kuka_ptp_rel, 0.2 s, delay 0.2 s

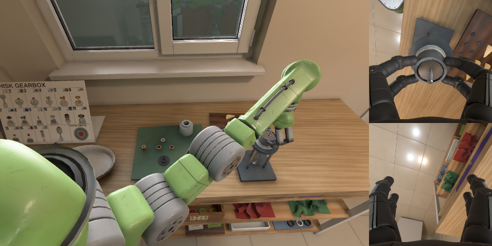R joints 30 0 96 22 107 162 27, 473 -426 185, 0 0 -100, 64 77 0, 126, tips 18 -74 147, 18 74 147, -18 74 147, -18 -74 147. L joints -24 45 48 20 61 -149 -49, 613 -39 202, 0 0 -100, 70 72 0, 39, tips 18 28 130, 18 -27 131, -18 -28 131, -18 27 131. Torso joints 696. Base. Head 28 46. Camera 106 36 704, 61 33 -72, 47 -88 0

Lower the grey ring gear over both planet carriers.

L: PTP_REL {A1 -0.01, A2 -0.04, A3 0.05, A4 0.00, A5 0.01, A6 -0.02, A7 0.02}
L: GRIP(46.6)
L: SET_ring({ring_x 0.0, ring_y 2.3, ring_z 0.1})
